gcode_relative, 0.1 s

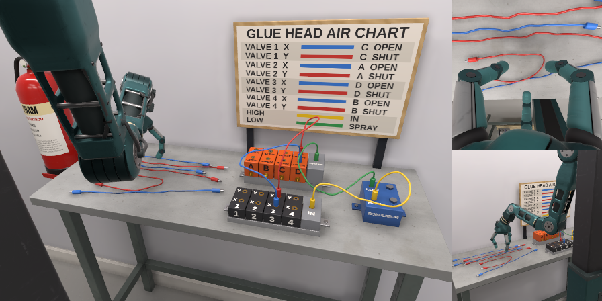R 441 213 90, 6 0 -100, -45 -89 -3, 72, tips 0 -44 153, 39 22 152, -38 22 152. Base. Camera -189 -326 534, 80 35 -48, 37 -93 -5

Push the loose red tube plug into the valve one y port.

G91 G1 X-1.0 Y2.0 Z6.1 A-0.7 B-1.9 C5.2 S71.9
